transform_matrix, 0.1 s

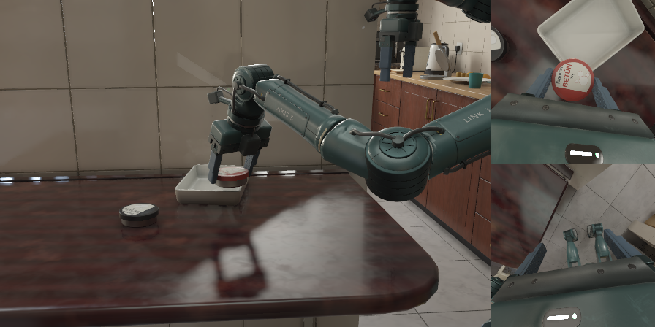R 415 36 1077, 0 0 -100, 0 -100 0, 110. L 585 414 895, 40 -12 -91, -27 -96 1, 73. Camera -50 1094 1165, 64 -73 -26, -75 -66 -1
right matrix: 1.000 -0.001 0.001 0.415 -0.001 -1.000 0.000 0.036 0.001 0.000 -1.000 1.077; gripper: 0.110
left matrix: 0.874 -0.270 0.404 0.585 -0.240 -0.963 -0.124 0.414 0.422 0.011 -0.906 0.895; gripper: 0.073

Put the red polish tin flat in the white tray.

right matrix: 1.000 -0.001 0.000 0.415 -0.001 -1.000 0.001 0.036 0.000 -0.001 -1.000 1.077
left matrix: 0.844 -0.361 0.396 0.633 -0.325 -0.932 -0.157 0.402 0.426 0.004 -0.905 0.895; gripper: 0.064
